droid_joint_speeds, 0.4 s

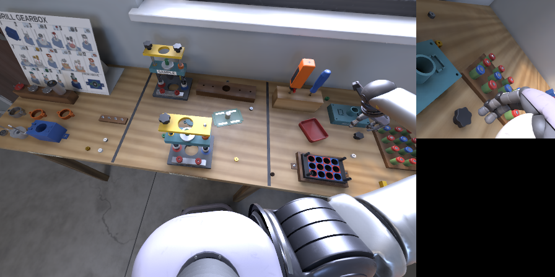R joints 146 76 6 76 70 72 -73, 375 -616 85, -1 1 -100, -26 -97 0, 48, tips 12 9 105, 20 69 105, 6 70 105, -8 34 56. Torso joints 812. Base. Head -6 63. Camera 113 -10 615, 45 -4 -89, -10 -99 0

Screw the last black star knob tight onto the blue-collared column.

[0.00, 0.00, 0.00, -0.01, 0.01, -0.01, -0.02, 0.40, 0.000, 0.000, 0.000, 0.000, 0.000, 0.000, 0.000, 0.000, 0.000, 0.000, 0.000, 0.000, 0.000, 0.000, 0.000, 0.000, 0.00, 0.00]
